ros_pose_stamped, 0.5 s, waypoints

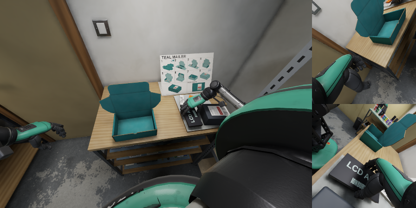R 352 -449 865, 1 0 -100, 33 94 0, 83, tips 15 -1 125, 21 97 126, 4 97 125, -13 97 121, -28 94 107. L 464 242 962, -1 1 -100, -65 76 1, 44, tips 15 -17 125, 22 -76 126, 4 -76 125, -13 -77 121, -28 -79 109. Base. Head -29 46. Camera 83 -39 1418, 59 -33 -73, -48 -88 1
right_pose: {position: {x: 0.3520, y: -0.4490, z: 0.8648}, orientation: {x: 0.169, y: 0.986, z: 0.001, w: 0.004}}
right_gripper: {position: 0.0832}
right_thumb: {thumb_x: 0.0153, thumb_y: -0.0011, thumb_z: 0.1246}
right_index: {index_x: 0.0207, index_y: 0.0974, index_z: 0.1259}
right_middle: {middle_x: 0.0038, middle_y: 0.0968, middle_z: 0.1251}
right_ring: {ring_x: -0.0125, ring_y: 0.0967, ring_z: 0.1213}
right_little: {little_x: -0.0277, little_y: 0.0938, little_z: 0.1074}
left_pose: {position: {x: 0.4642, y: 0.2415, z: 0.9620}, orientation: {x: 0.344, y: -0.939, z: -0.005, w: 0.004}}
left_gripper: {position: 0.0438}
left_thumb: {thumb_x: 0.0149, thumb_y: -0.0174, thumb_z: 0.1245}
left_index: {index_x: 0.0215, index_y: -0.0762, index_z: 0.1256}
left_middle: {middle_x: 0.0039, middle_y: -0.0763, middle_z: 0.1255}
left_ring: {ring_x: -0.0127, ring_y: -0.0774, ring_z: 0.1213}
left_little: {little_x: -0.0277, little_y: -0.0787, little_z: 0.1095}
base: {forward: 0.0000, left: 0.0000, turn_left: 0.000}
head: {pan: -0.498, tilt: 0.799}

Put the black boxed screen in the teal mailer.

right_pose: {position: {x: 0.3510, y: -0.4484, z: 0.8893}, orientation: {x: 0.170, y: 0.986, z: 0.002, w: 0.003}}
right_gripper: {position: 0.0684}
right_thumb: {thumb_x: 0.0151, thumb_y: 0.0127, thumb_z: 0.1255}
right_index: {index_x: 0.0207, index_y: 0.0925, index_z: 0.1267}
right_middle: {middle_x: 0.0040, middle_y: 0.0916, middle_z: 0.1250}
right_ring: {ring_x: -0.0126, ring_y: 0.0943, ring_z: 0.1218}
right_little: {little_x: -0.0277, little_y: 0.0941, little_z: 0.1080}
left_pose: {position: {x: 0.4643, y: 0.2418, z: 0.9618}, orientation: {x: 0.344, y: -0.939, z: -0.005, w: 0.004}}
left_gripper: {position: 0.0440}
left_thumb: {thumb_x: 0.0151, thumb_y: -0.0172, thumb_z: 0.1245}
left_index: {index_x: 0.0215, index_y: -0.0763, index_z: 0.1256}
left_middle: {middle_x: 0.0039, middle_y: -0.0764, middle_z: 0.1255}
left_ring: {ring_x: -0.0127, ring_y: -0.0775, ring_z: 0.1213}
left_little: {little_x: -0.0278, little_y: -0.0789, little_z: 0.1095}
base: {forward: 0.0000, left: 0.0000, turn_left: 0.001}
